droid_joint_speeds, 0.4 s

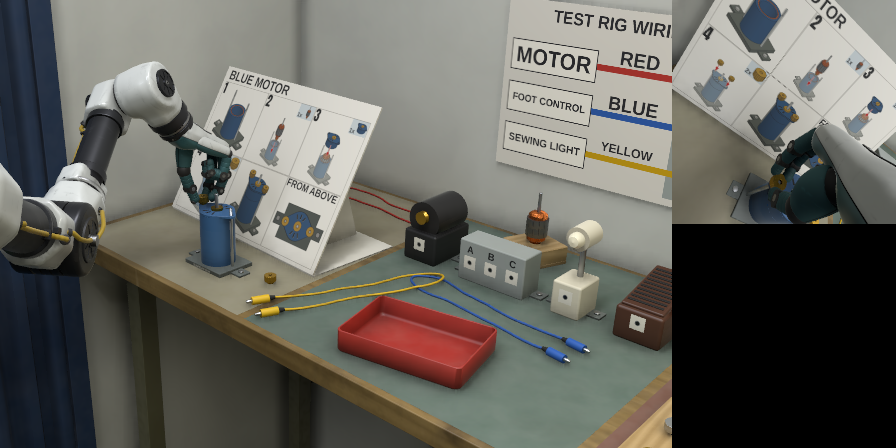R joints 56 -3 63 -26 -88 38, 671 -269 978, 0 1 -100, 74 -67 -1, 12, tips 16 32 124, 24 59 126, 6 60 125, -9 39 59, -21 39 53. Torso joints 329. Base. Camera -661 -599 1477, 92 7 -38, 9 -100 2

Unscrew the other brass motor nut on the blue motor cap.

[0.00, 0.44, 0.22, 1.62, -0.03, -1.93, 1.00, 0.000, 0.000, 0.000, -0.001, -0.003, -0.002, 0.000, 0.000, 0.000, 0.000, 0.002, -0.004, -0.001, 0.004, -0.005, 0.000, 0.000, 0.000, 0.000]
